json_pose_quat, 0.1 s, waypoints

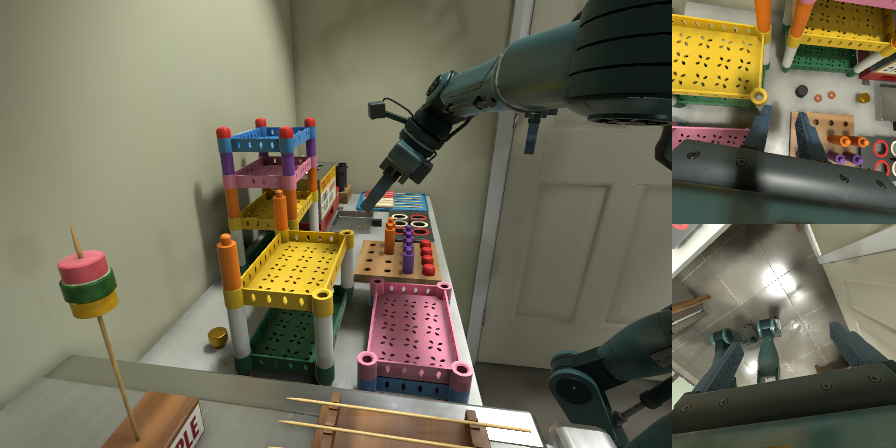R 347 -288 233, 0 0 -100, 0 -100 0, 110. L 579 202 192, 57 10 -82, 17 -98 0, 31. Base. Camera 348 751 379, 45 -82 -36, -88 -48 -2
{"right": {"position": [0.347, -0.288, 0.233], "rotation": [0.000, 1.000, 0.000, 0.000], "gripper": 0.110}, "left": {"position": [0.579, 0.202, 0.192], "rotation": [0.028, -0.950, -0.083, -0.301], "gripper": 0.031}, "base": [0.000, 0.000, 0.000]}

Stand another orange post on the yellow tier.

{"left": {"position": [0.578, 0.124, 0.154], "rotation": [0.028, -0.950, -0.086, -0.299]}}
